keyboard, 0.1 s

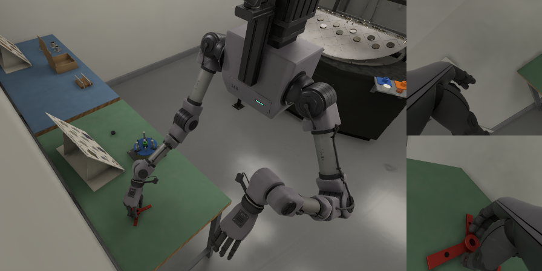R -263 1175 589, 2 99 -10, -33 -9 -94, 38, tips 15 20 125, 23 73 125, 5 74 126, -11 40 66, -27 38 59. L 119 784 323, 0 100 0, 73 0 68, 96, tips 15 12 123, 26 -105 124, 5 -106 125, -16 -106 122, -40 -102 103. Base. Camera 1193, 4 72 69, 100 -5 0

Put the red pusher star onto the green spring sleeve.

R> x12 thumb 0 2 0 index 0 -2 0 middle 0 -2 0
